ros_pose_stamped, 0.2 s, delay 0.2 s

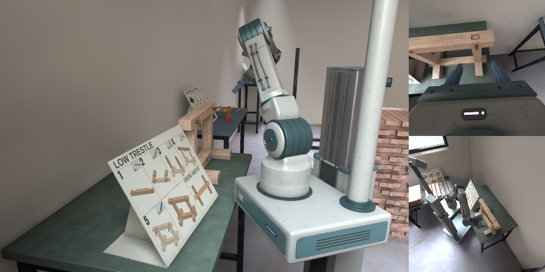R -24 -600 344, 58 -35 -73, -51 -86 0, 68. Base. Camera 541 771 526, -27 -92 -27, -96 29 0
pose: {position: {x: -0.0236, y: -0.5999, z: 0.3444}, orientation: {x: 0.897, y: -0.247, z: 0.353, w: 0.100}}
gripper: {position: 0.0682}
base: {forward: 0.0000, left: 0.0000, turn_left: 0.000}

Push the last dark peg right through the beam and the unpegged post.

finished: true
